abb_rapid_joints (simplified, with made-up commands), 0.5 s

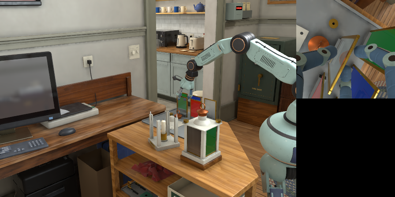R joints 132 60 68 8 33 88, -530 -550 138, -30 -29 -91, -71 70 1, 30, tips 0 -23 146, 20 11 146, -20 12 146. Torso joints 272. Base. Camera 1260 -651 693, -95 -6 -30, -6 100 -3
MoveAbsJ [131.9,60.4,67.6,7.5,32.7,88.0], v10, fine, tool0;
g_MoveTo 29.8;
Set_thumb [0.0,-22.9,146.1];
Set_index [20.1,11.3,146.2];
Set_middle [-19.6,11.5,146.0];
Set_torso [271.7];
Set_base [0.0,0.0,0.0];

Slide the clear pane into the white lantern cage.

MoveAbsJ [131.9,60.8,67.8,7.6,32.1,87.9], v10, fine, tool0;
g_MoveTo 22.0;
Set_thumb [0.0,-18.9,146.1];
Set_index [16.1,9.3,146.2];
Set_middle [-16.6,9.5,146.0];
Set_base [0.0,0.2,0.0];
